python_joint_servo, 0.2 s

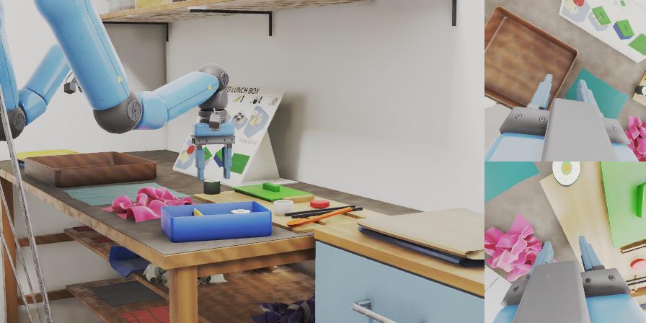R joints -21 24 82 -1 -106 -51, 543 -41 73, 0 -1 -100, 95 -31 0, 53. L joints 29 5 128 7 -102 -10, 480 402 205, 51 14 -85, 26 -97 0, 50. Torso joints 677. Base. Camera -428 -1612 344, 55 82 -13, 83 -56 -1
right.servo_j([-0.365, 0.416, 1.437, -0.009, -1.857, -0.895])
right.gripper.move(0.053)
left.servo_j([0.499, 0.088, 2.242, 0.125, -1.781, -0.176])
left.gripper.move(0.050)
torso.move(0.677)
base.move(0.000, 0.000, 0.000)

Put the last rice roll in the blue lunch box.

right.servo_j([-0.419, 0.522, 1.268, -0.005, -1.787, -0.840])
